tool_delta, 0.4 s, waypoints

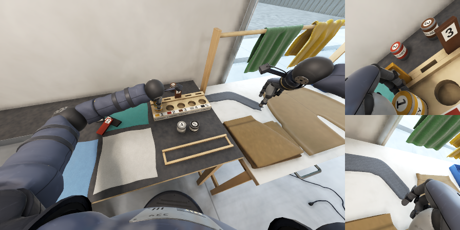R 412 360 399, -1 100 0, 43 0 90, 38, tips 15 10 124, 15 83 126, 6 44 74, -10 40 66, -22 39 60. L -82 454 462, -2 100 5, 26 5 -96, 39, tips 15 -17 124, 24 -71 125, 6 -71 125, -10 -43 56, -22 -42 51. Base. Head 5 50. Camera 1393, 0 77 64, 100 0 0

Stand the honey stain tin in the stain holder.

R500500500500500500499t500500500m500500500r500500500l500500500 L500500508500500500485t501477495i499510498m500513496r500500500l500500500 E501500
